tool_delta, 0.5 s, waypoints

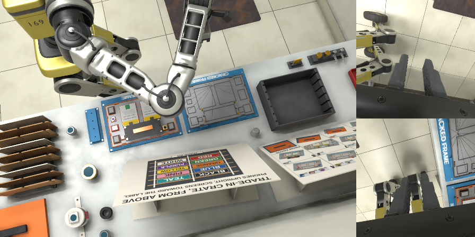R 46 851 531, 0 100 0, 20 0 -98, 17. L -158 788 952, 0 100 0, 97 0 24, 25. Base. Camera 989, -2 96 29, 100 2 0

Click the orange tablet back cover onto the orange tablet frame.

R500500500500500500500 L500500500500500500500 B507500440
